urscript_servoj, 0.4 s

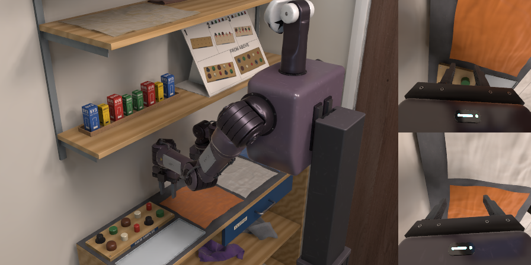R joints 20 -2 -5 66 3 -86 83, 549 -185 883, -1 0 -100, -99 -17 1, 89. L joints 32 -6 -20 50 -38 -80 -22, 551 34 892, 0 0 -100, -98 -18 0, 44. Torso joints 916. Base. Camera -575 1154 1966, 58 -68 -45, -76 -64 -1
servoj([0.3430, -0.0334, -0.0829, 1.1501, 0.0492, -1.4969, 1.4438]) # right
rq_move(49) # right
servoj([0.5591, -0.1010, -0.3554, 0.8756, -0.6593, -1.3982, -0.3844]) # left
rq_move(153) # left
set_torso([0.916])
set_base([0.000, 0.000, 0.0000])

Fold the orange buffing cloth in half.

servoj([0.4215, -0.0599, -0.0760, 0.9832, 0.1303, -1.4017, 1.5329]) # right
rq_move(152) # right
servoj([0.7120, -0.1362, -0.4612, 0.5634, -0.5939, -1.2030, -0.5623]) # left
set_base([0.000, 0.000, 0.0001])
